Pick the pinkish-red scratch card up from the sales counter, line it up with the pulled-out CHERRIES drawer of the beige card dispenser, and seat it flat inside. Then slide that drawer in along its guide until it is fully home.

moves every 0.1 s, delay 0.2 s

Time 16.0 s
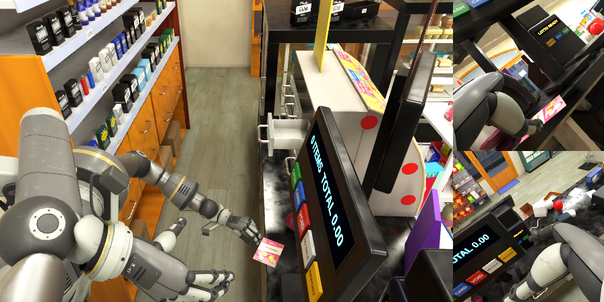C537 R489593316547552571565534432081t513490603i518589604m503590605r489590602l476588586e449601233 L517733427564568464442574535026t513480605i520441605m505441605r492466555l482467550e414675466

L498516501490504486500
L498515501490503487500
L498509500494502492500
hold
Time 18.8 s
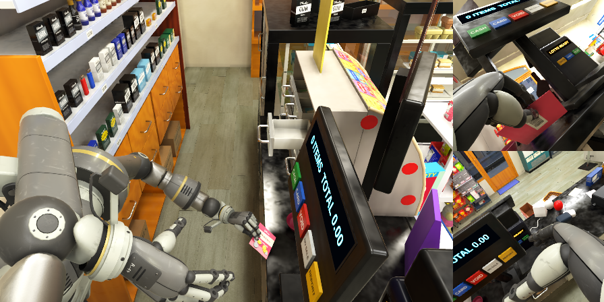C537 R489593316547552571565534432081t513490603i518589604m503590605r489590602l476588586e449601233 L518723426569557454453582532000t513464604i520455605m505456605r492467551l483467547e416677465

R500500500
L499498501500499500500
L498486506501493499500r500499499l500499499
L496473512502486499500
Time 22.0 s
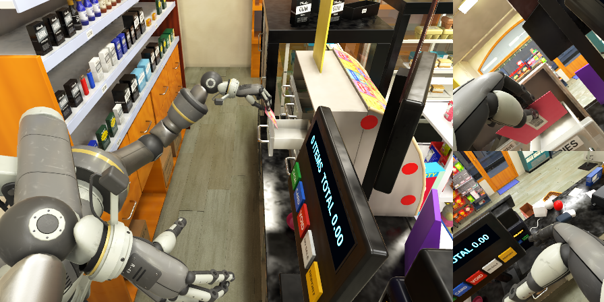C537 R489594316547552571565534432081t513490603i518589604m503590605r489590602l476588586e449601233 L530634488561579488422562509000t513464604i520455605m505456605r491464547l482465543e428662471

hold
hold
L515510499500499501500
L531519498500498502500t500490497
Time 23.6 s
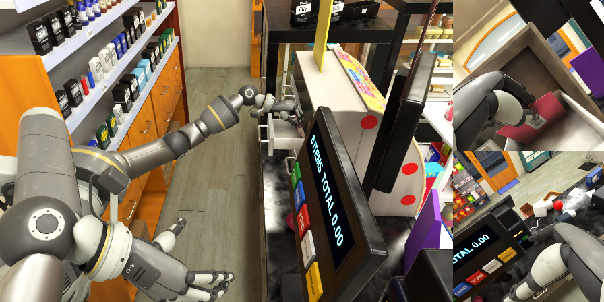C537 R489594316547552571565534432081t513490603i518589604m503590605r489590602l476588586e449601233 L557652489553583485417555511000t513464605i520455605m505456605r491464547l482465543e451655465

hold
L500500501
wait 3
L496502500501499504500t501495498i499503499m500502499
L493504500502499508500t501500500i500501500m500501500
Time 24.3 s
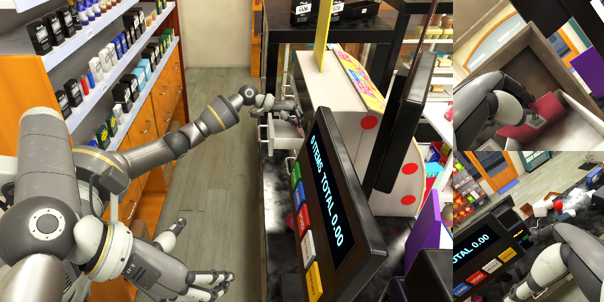C537 R489594316547552571565534432081t513490603i518589604m503590605r489590602l476588586e449601233 L557652489553583485417555511000t513464605i520455605m505456605r491464547l482465543e451655465

L492506501502499509500t500501500i500499500m500499500
L492506500502499509500
L492507500503499509500t499500500i500499500m500499500
L493507500502499509500t500501500i500498500m500499500
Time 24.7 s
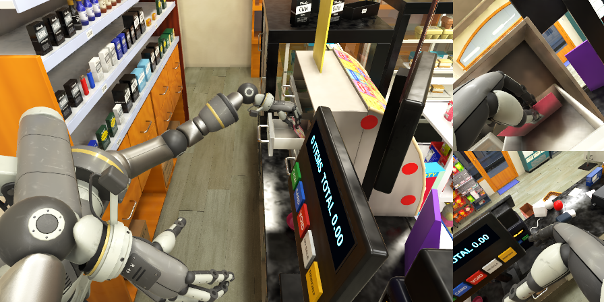C537 R489593316547552571565534432081t513490603i518589604m503590605r489590602l476588586e449601233 L554653489546588487413547511000t513466605i520455606m505455606r491464547l482465543e450654466

L494507500502499509500t500505499i500494499m500495499
L495507500502499509500t500509499i500490499m500491499r500502502l501502502
L495507500503499510500t500513498i500489500m500486499r500502505l500502504
L496507500502499510500t500512500i500490501r500501504
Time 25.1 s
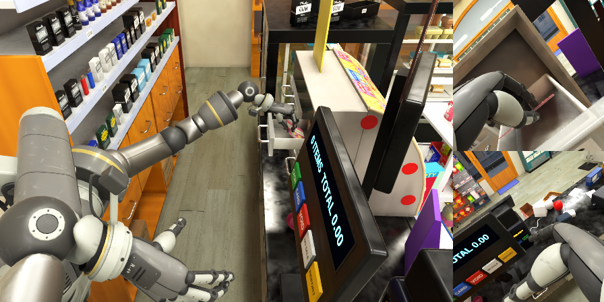C537 R489594316547552571565534432081t513490603i518589604m503590605r489590602l476588586e449601233 L551657489534594491407535511004t513469605i520452605m505452605r491464547l482465543e449652467

L498507500502499509500t500507501i500495501m500495501r500500506
L499508499502499509500t500502501i500499500m500499501r500500504l501500501
L500507499503499509500r500500503l501500501
L500505500503499509500l500500501
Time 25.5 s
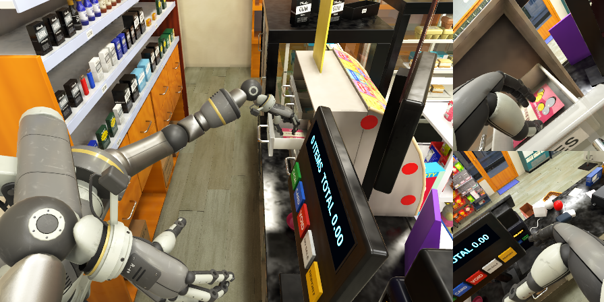C537 R489594316547552571565534432081t513490603i518589604m503590605r489590602l476588586e449601233 L549660489520598495403520511030t513482604i520439605m505439605r492466552l482467547e451649467

L501503499502499509500r500500501l500500501
L501502499502499509500l500500501
Ll500500501
Ll500500502
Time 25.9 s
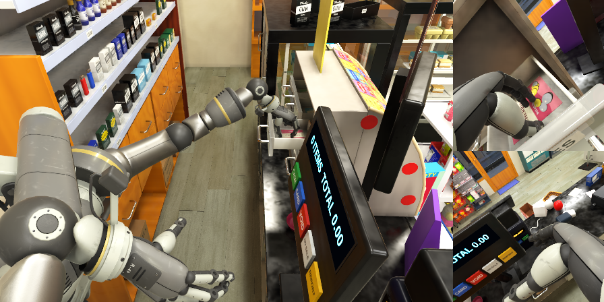C537 R489594316547552571565534432081t513490603i518589604m503590605r489590602l476588586e449601233 L548662489507600498401507509030t513482605i520440605m505440605r492466555l482467548e456647464

hold
hold
hold
hold
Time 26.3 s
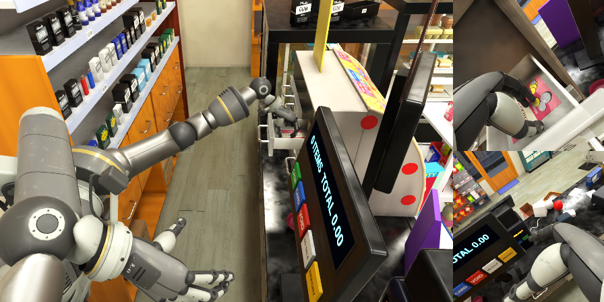C537 R489594316547552571565534432081t513490603i518589604m503590605r489590602l476588586e449601233 L548662489502600500400502509030t513482605i520440605m505440605r492466555l482467550e458645464

L499482500499500493500t500496500i500503500m500504500
L497465501499500485500t500492500i500506500m500507500
L492462502499499482500t500490500i500509500m500510500
L489470502499498483500t500495500i500505500m500505500
L486483503499497485500t500495500i500505500m500505500e463502518
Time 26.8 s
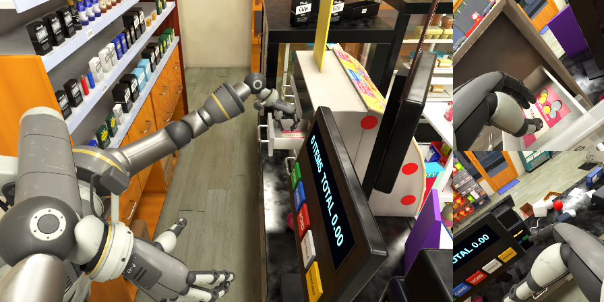C537 R489594316547552571565534432081t513490603i518589604m503590605r489590602l476588586e449601233 L548653489516599499402516509020t513476605i520444605m505445605r492466555l482467550e454646466

L483493503499497487500t500496499i499502500m500502499
L482496502499497489500t501492497i499504499m500504498r500500498l501500498e461501514
L483498501499496490500t500499500i500501500m500501500r500500501l501500500e467508508
L484501500500496490500t500497500i500502500m500502500r500500499e474517503
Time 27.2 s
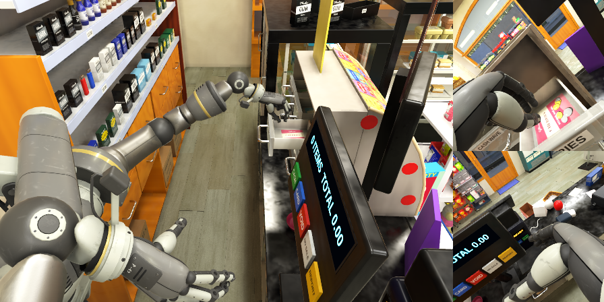C537 R489594316547552571565534432081t513490603i518589604m503590605r489590602l476588586e449601233 L542646491537593499407537504007t513470604i520450605m505451605r492466555l482467550e439647473

L483502501500496491500t500494498i499503499m500503499r500500498l500499499
L479501503500495489500t500502500i500500501m500499500r500500501l500500501
L474501505500494486500i500499500m500498501r500500501l500500501
L475507505500494484500
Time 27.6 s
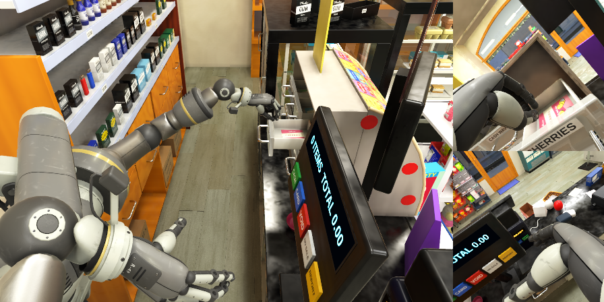C537 R489593316547552571565534432081t513490603i518589604m503590605r489590602l476588586e449601233 L535645491551586502414551499000t513464603i519453605m505454604r492466554l482467549e427653475

L480515504500495483500
L491523502501497485500
L502528501501499488500t500501501
L516522499501500492500
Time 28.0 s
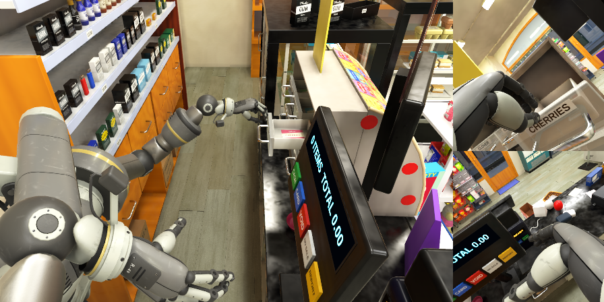C537 R489594316547552571565534432081t513490603i518589604m503590605r489590602l476588586e449601233 L526649493570571507429570493006t513470604i519452605m505451605r492466555l482467550e419674466

L529511498
L539503497500500500500i501498501
L547504497i501495502
L549504497m500495502
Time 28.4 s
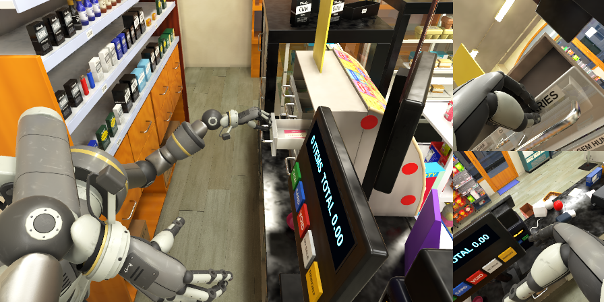C537 R488593316547552571565534432081t513490603i518589604m503590605r489590602l476588586e449601233 L533655492577564509437577493003t513470605i519455603m505455604r492466555l482467550e421682461

L547504497i501493503
L539503497i502493503m500495503
L530502498m501495503
L519502498i502492502
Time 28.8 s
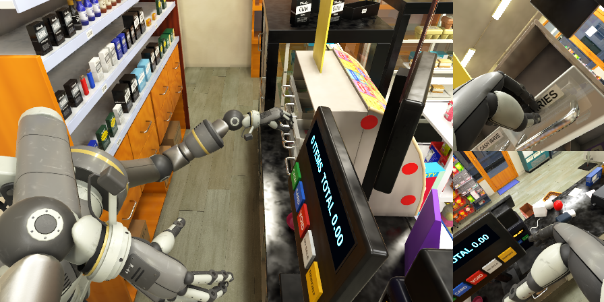C537 R489593316547552571565534432081t513490603i518589604m503590605r489590602l476588586e449601233 L552656491576564508436577493004t513471605i519455605m505453604r492466555l482467550e436676461

L509502499i502492502m500495502
Li502490502
Li502489502m500493502
Lt500499500
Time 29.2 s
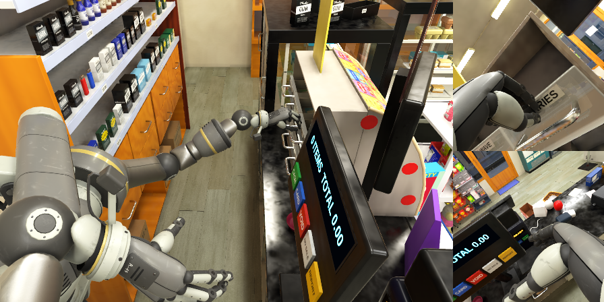C537 R489593316547552571565534432081t513490603i518589604m503590605r489590602l476588586e449601233 L557656491576564508436577493004t513471605i520455605m505454605r492466555l482467550e443674460

L493498499499500504500t500503500i502485503m501488503
L478492499499500507500t500506499i502480502m501484502
L467485500499500509500t500510500i501480500m500488500
L462483500499500510500t500511500i499492499m500493499
L463484500499500510500t500509500i499500499e478492511
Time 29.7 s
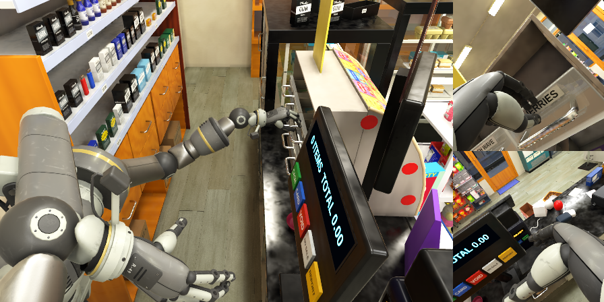C537 R490594316547552571565535432081t513490603i518589604m503590605r489590602l476588586e449601233 L553655491573568508433574493018t513473605i521441606m506443607r492466555l482467550e439673462

L465486499499501510500i499504500m500499499
L465485499499501509500m500500499
L464485500499500509500
L474489500499500507500i500501500
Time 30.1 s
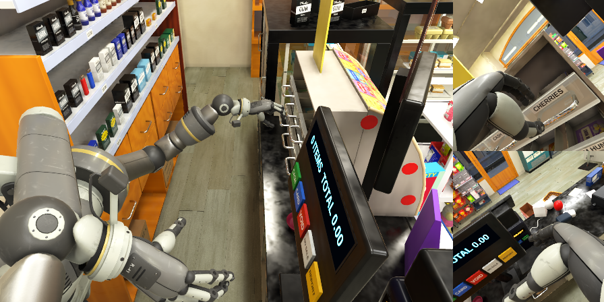C537 R489594316547552571565534432081t513490603i518589604m503590605r489590602l476588586e449601233 L537648490563578507423563492036t513484604i520435605m506436606r492466555l482467550e428670467

hold
L499500500500500501500
hold
L500500500
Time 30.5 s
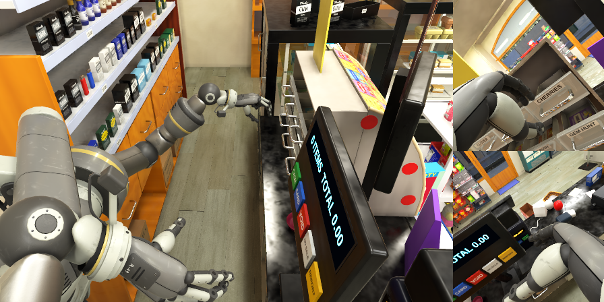C537 R489593316547552571565534432081t513490603i518589604m503590605r489590602l476588586e449601233 L526643490556583506417556491036t513485604i520436606m506436605r492466555l482467550e423668469

hold
hold
hold
hold
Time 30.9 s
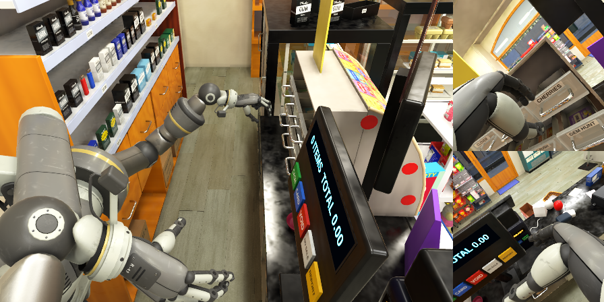C537 R489593316547552571565534432081t513490603i518589604m503590605r489590602l476588586e449601233 L526644490555583506417556491036t513485604i520437606m506436605r492466555l482467550e423668469

hold
hold
hold
hold
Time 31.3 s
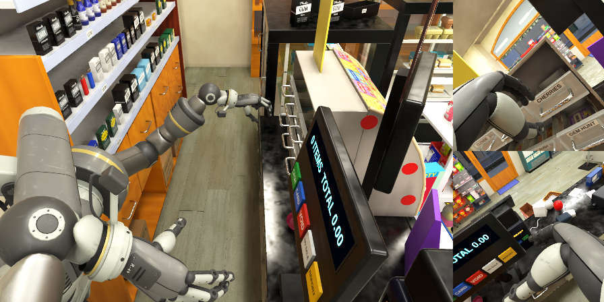C537 R489593316547552571565534432081t513490603i518589604m503590605r489590602l476588586e449601233 L526644490555583506417556491036t513485604i520437606m506436605r492466555l482467550e423668469

hold
hold
hold
hold
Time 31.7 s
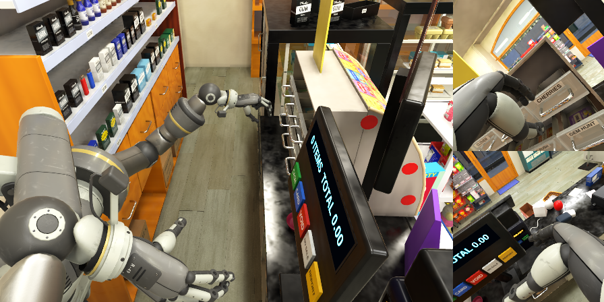C537 R489594316547552571565534432081t513490603i518589604m503590605r489590602l476588586e449601233 L526644490555583506417556491036t513485604i520437606m506436605r492466555l482467550e423668469

done
